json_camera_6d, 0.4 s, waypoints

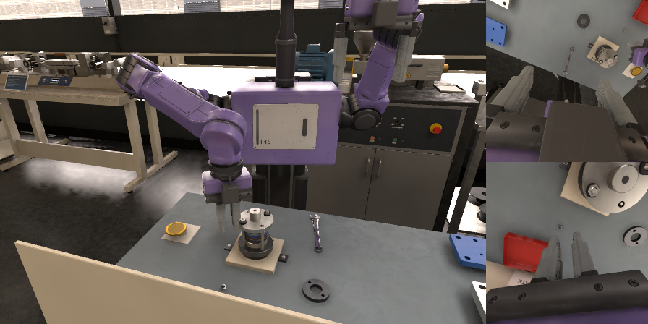R -31 135 681, 2 91 41, 97 -12 21, 19. L 220 -153 546, 2 91 41, -100 -1 7, 94. Base. Camera 557, -2 -91 -41
{"right": {"position": [-0.031, 0.135, 0.681], "rotation": [-0.244, -0.393, 0.886, 0.969, -0.121, 0.213], "gripper": 0.019}, "left": {"position": [0.220, -0.153, 0.546], "rotation": [-0.070, 0.415, -0.907, -0.997, -0.007, 0.074], "gripper": 0.094}, "base": [0.000, 0.000, 0.000]}

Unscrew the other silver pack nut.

{"right": {"position": [-0.010, 0.113, 0.719], "rotation": [0.756, -0.290, 0.586, 0.654, 0.296, -0.697], "gripper": 0.019}, "left": {"position": [0.220, -0.153, 0.546], "rotation": [-0.070, 0.414, -0.908, -0.997, -0.007, 0.074], "gripper": 0.094}, "base": [0.000, 0.000, 0.000]}
